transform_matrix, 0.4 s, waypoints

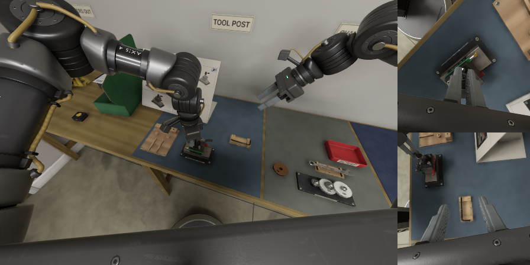R 506 -270 244, 17 55 -82, 96 -30 0, 50. L 432 2 114, -2 0 -100, 97 22 -2, 8. Base. Head -4 51. Camera 126 -6 558, 62 -5 -78, -8 -100 0
right matrix: 0.241 0.955 0.171 0.506 0.783 -0.295 0.547 -0.270 0.573 0.002 -0.819 0.244; gripper: 0.050
left matrix: -0.222 0.975 -0.024 0.432 0.975 0.222 -0.001 0.002 0.004 -0.024 -1.000 0.114; gripper: 0.008
base: 0.000 0.000 0.000
head: -0.076 0.897

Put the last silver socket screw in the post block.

right matrix: 0.241 0.955 0.170 0.506 0.784 -0.295 0.547 -0.269 0.573 0.002 -0.820 0.244
left matrix: -0.222 0.975 -0.026 0.432 0.975 0.222 -0.001 0.003 0.005 -0.026 -1.000 0.100; gripper: 0.018
